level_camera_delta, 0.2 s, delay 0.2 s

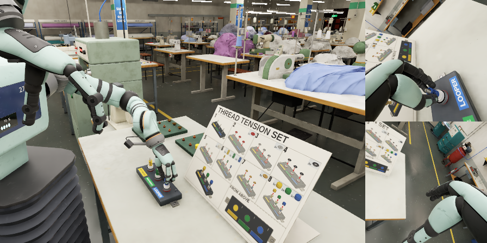R -154 112 292, 0 100 0, 99 0 -15, 81, tips 13 -10 103, 18 89 104, 3 90 105. L -59 471 679, 3 100 -2, -74 4 67, 10, tips 12 -27 104, 21 -49 106, 5 -51 105. Base. Camera 1336, 0 37 93, 100 1 0

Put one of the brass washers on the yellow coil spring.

R500500500 L501473527500496500521t500510500i500488500m500490500 B500500500
